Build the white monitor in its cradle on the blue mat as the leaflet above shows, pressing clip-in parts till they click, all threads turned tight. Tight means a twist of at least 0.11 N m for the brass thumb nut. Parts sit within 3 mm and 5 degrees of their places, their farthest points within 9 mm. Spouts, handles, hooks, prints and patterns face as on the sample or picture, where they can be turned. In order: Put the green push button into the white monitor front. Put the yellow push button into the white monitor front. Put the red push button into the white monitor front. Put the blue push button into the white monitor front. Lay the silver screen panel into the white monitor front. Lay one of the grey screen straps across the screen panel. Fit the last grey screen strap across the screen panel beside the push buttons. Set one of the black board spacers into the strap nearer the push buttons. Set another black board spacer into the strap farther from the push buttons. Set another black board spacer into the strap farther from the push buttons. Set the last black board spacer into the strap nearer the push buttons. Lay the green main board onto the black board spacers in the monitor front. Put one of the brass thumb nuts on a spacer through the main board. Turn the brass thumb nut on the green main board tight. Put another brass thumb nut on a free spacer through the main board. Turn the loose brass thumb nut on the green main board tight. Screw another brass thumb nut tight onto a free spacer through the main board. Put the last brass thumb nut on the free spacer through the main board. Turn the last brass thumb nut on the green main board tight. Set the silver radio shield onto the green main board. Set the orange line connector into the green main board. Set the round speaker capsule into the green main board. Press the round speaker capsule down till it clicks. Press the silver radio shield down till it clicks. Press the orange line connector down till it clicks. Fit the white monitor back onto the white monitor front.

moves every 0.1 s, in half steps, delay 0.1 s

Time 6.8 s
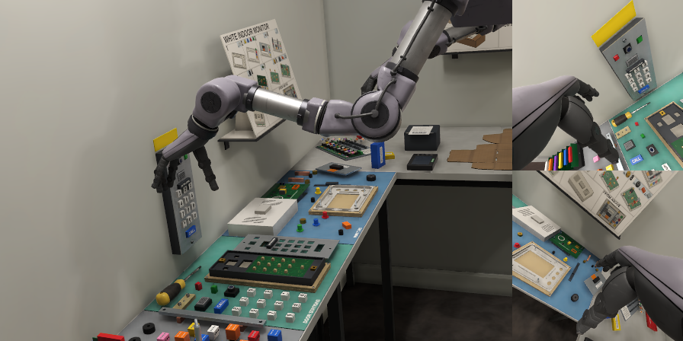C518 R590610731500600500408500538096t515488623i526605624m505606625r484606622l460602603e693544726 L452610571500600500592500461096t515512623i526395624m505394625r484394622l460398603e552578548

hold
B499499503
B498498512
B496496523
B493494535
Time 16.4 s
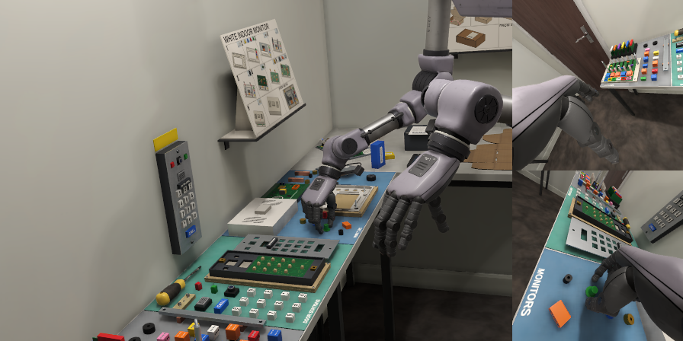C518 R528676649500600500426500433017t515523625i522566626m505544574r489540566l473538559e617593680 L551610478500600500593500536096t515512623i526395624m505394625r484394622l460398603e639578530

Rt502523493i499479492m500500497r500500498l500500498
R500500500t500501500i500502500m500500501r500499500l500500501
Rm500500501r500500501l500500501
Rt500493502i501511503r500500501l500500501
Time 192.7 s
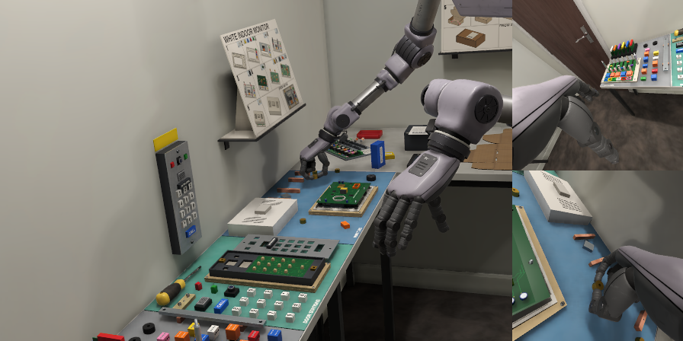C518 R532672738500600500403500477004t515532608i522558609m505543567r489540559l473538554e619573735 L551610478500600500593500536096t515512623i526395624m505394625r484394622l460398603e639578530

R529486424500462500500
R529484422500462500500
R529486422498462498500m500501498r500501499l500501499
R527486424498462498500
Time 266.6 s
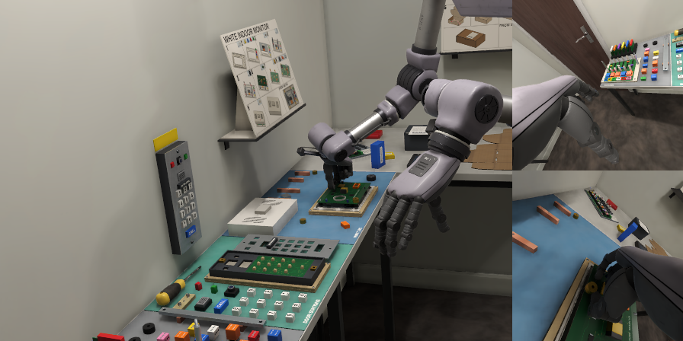C518 R545673717500600500545500589012t514527608i522564609m505544574r489540566l473538559e606590694 L552610478500600500593500536096t515512623i526395624m505394625r484394622l460398603e639578530

R461498515
R469498496t503502500
R484498466t502501500
R506500465t501500500
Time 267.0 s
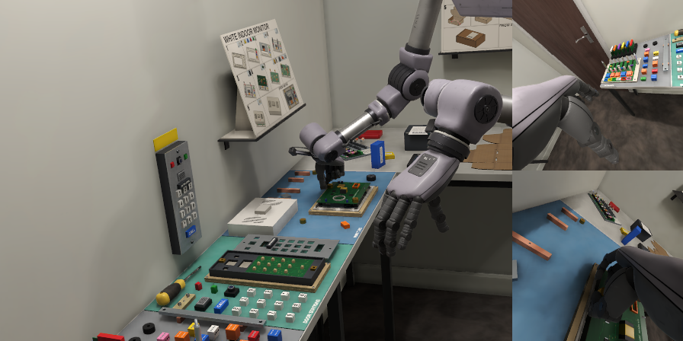C518 R538673717500600500545500589011t515528608i523565610m505544574r489540566l473538559e600590691 L551610478500600500593500536096t515512623i526395624m505394625r484394622l460398603e639578531

R525500489
R534500496t499500500
R537504488i500499499
R539508505
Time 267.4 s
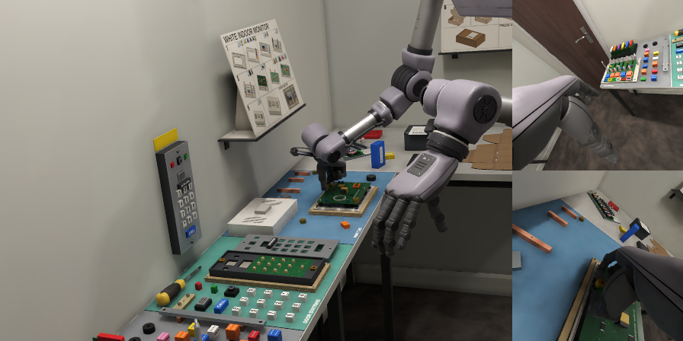C518 R540671714498600500544500590012t516528608i523566610m505544574r489540566l473538559e605591692 L550610478500600500593500536096t515512623i526395624m505394625r484394622l460398603e639578531

R538510528
R497498529
R479498509
R477500493t501501500
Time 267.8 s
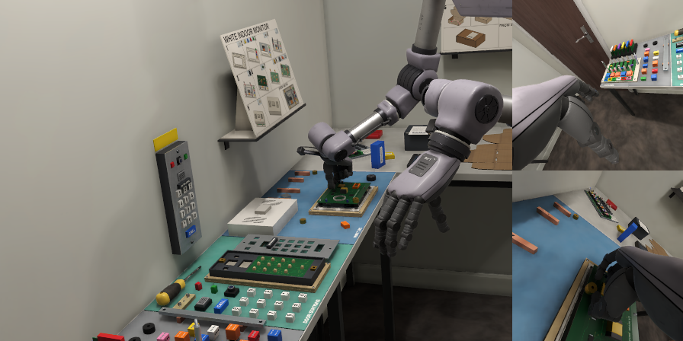C518 R544673717500600500545500589011t514527609i522564609m505544574r489540566l473538559e607591694 L551610478500600500593500536096t515512623i526395624m505394625r484394622l460398603e639578530

R481500494500494500500t502501500
R492502497500460500500
R500502498500424500500
R504502498500404502500
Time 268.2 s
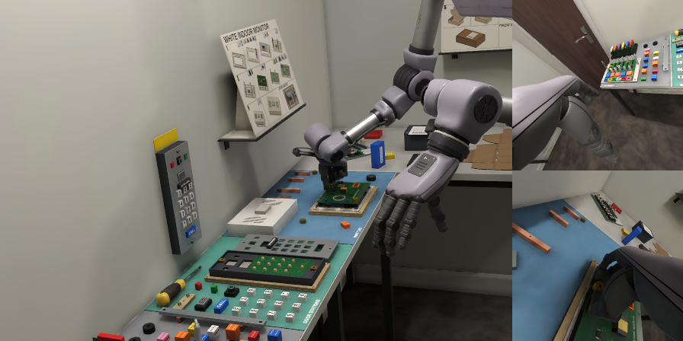C518 R541673716500600500527500596011t516528609i522564609m505544574r489540566l473538559e611591694 L551610478500600500593500536096t515512623i526395624m505394625r484394622l460398603e639578530

R502500500500402502500
R502500500500402502500
R500500500500406502500
R502500500500440502500
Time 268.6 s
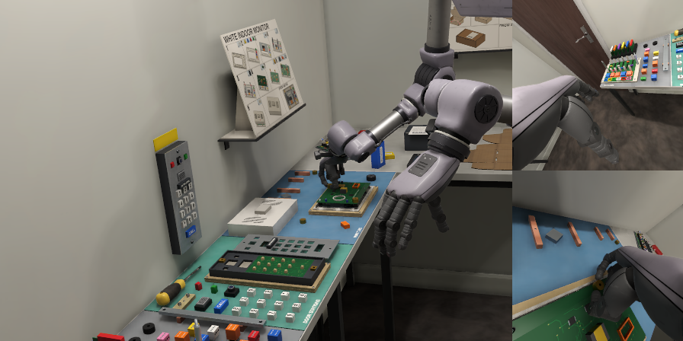C518 R541673716500600500458500591010t516528608i522564609m505544574r489540566l473538559e627590702 L551610478500600500593500536096t515512623i526395624m505394625r484394622l460398603e639578530

R500498500500478502500
hold
R500500500
hold
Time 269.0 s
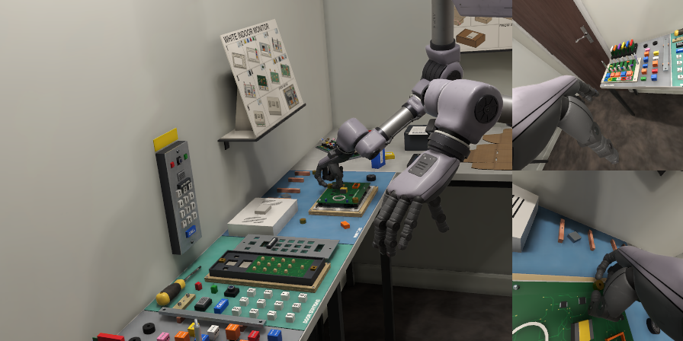C518 R541673716500600501442499582010t516529608i522564609m505544574r489540566l473538559e629589704 L551610478500600500593500536096t515512623i526395624m505394625r484394622l460398603e639578530

hold
R498500502t500503500i500497500
R497500504t500504500i500496500
R497500504498502500500t500504500i500496500
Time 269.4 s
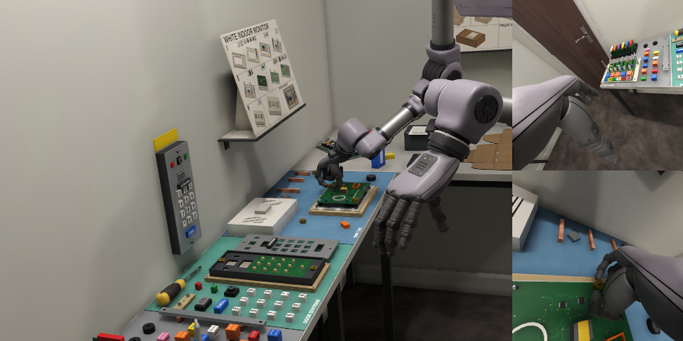C518 R541673717500600500443499582007t516531609i522562609m505544574r489540566l473538559e629589704 L551610478500600500593500536096t515512623i526395624m505394625r484394622l460398603e639578530

R498500500498506500500t500499500i500496500
R500500500500516500500t500498500i500496501
R500500500500528500500i500495500
R500500500500546498500t501505498i500498498r500500499
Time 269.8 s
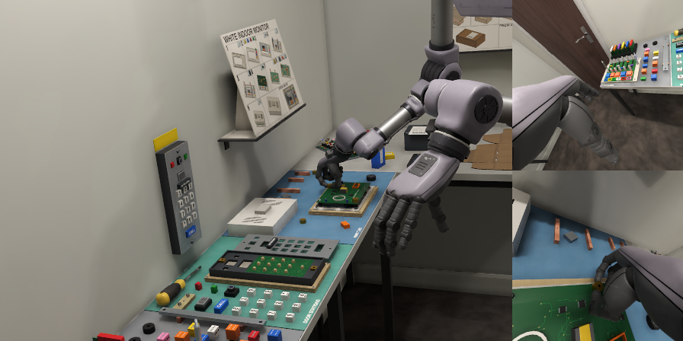C518 R541673717499600500452500588007t515529609i522557610m505544574r489540566l473538559e627590703 L551610478500600500593500536096t515512623i526395624m505394625r484394622l460398603e639578530

R502500498500558498500t501511496i499493495m500500497r500500497l500500498
R500500498502564500500t501513495i499492495
R500500500502566500500t502512495i499490494m500500497r500500497l500500497
R500500500500566498500t504513494i499489493m500500497r500500497
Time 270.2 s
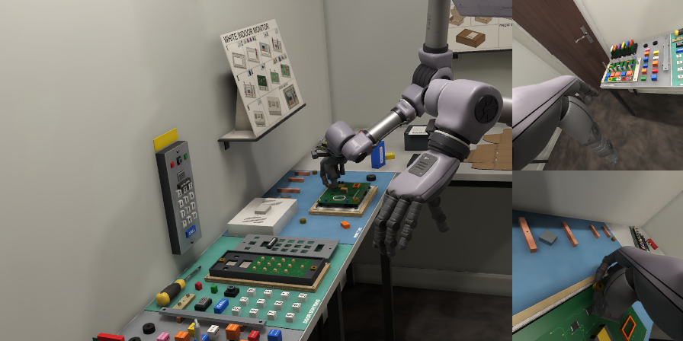C518 R541673716499600500496500600004t513532608i522557609m505544571r489540563l473538557e617591696 L551610478500600500593500536096t515512623i526395624m505394625r484394622l460398603e639578530

R502500500500564498500t505514494m500500497l500500498
R504500500500566498500t504509496i499492495m500500497r500500497l500500498
R504500500500562498500t504506497i499494496m500500497l500500498
R506500499500556498500t504506497m500500497r500501497l500501498
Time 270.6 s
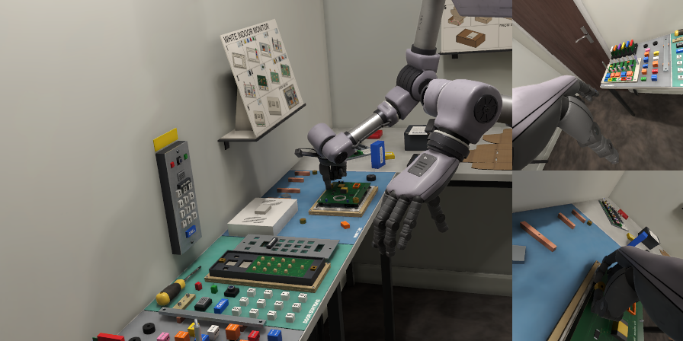C518 R540673716499600500542500591002t514533608i522557609m505544567r489540560l473538555e605590693 L551610478500600500593500536096t515512623i526395624m505394625r484394622l460398603e639578531

R506500497500542498500t504508497i500492495m500500497r500501497l500501498
R508502497500524498500t502510495i499491494m500500497l500501498
Rt502512494i499489493m500501498r500501498l500501498
Rt503513493i499488492m500501498
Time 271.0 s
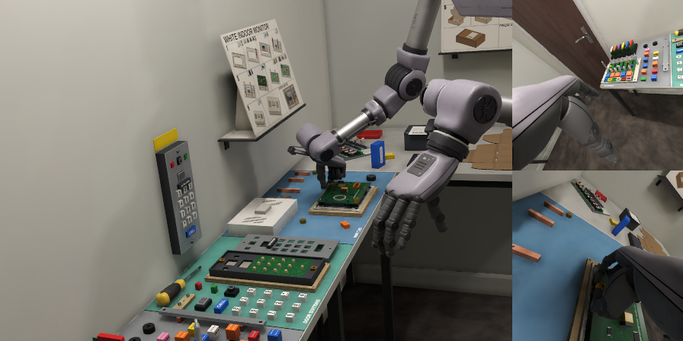C518 R540673717500600500560500580002t514534607i522556609m505544563r488542557l473539552e599589692 L551610478500600500593500536096t515512623i526395624m505394625r484394622l460398603e639578531

Rt504515493i499486491r500501499l500501499
Ri499487491r500501500
Rt503510495i499492494m500499503r500500502l500500501
R508504497498492500500t502501499i500501498m500498507r500498506l500498505
R508504497498472500500t501495501i500507501m500500508r500499507l501498507
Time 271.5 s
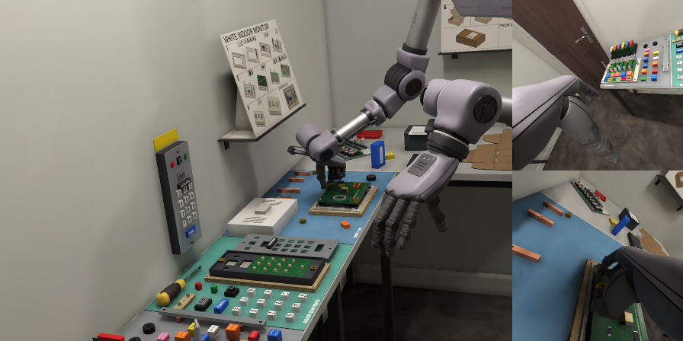C518 R540673717500600500559500581001t514534607i522557608m505544566r488542558l473539553e599589692 L551610478500600500593500536096t515512623i526395624m505394625r484394622l460398603e639578530

R508502499500450500500t501494501i501508501m500501507r500499506l500500506
R506502501500424500500t500494501i500508501m500500506r500499505l500500504
R500502504500402502500i500503500
R498500502500392502500t500499500l500499501
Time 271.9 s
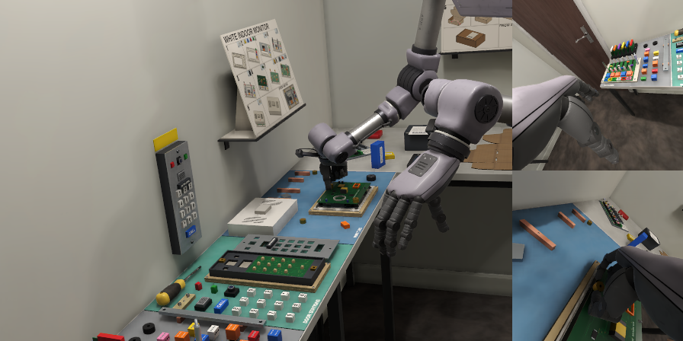C518 R541673717500600500512500599012t515528608i523566609m505544574r489540566l473538559e613591695 L551610478500600500593500536096t515512623i526395624m505394625r484394622l460398603e639578530

R500500500500392502500
R498500500500408502500t500501500
R498498500500428502500
R498498500498458502500
